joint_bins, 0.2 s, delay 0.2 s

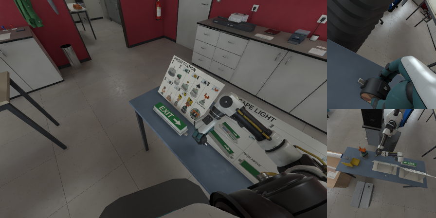R joints -1 54 117 93 -95 -72, 315 -306 100, 0 0 -100, -19 98 0, 28, tips 15 25 124, 23 68 125, 6 67 125, -10 43 56, -22 42 51. Torso joints 433. Base. Camera 67 -29 674, 64 -20 -75, -30 -96 0

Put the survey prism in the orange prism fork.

148 127 118 127 126 152 34 128 128 128 128 128 128 128 128 128 128 128 128 128 128 128 128 128 128 128
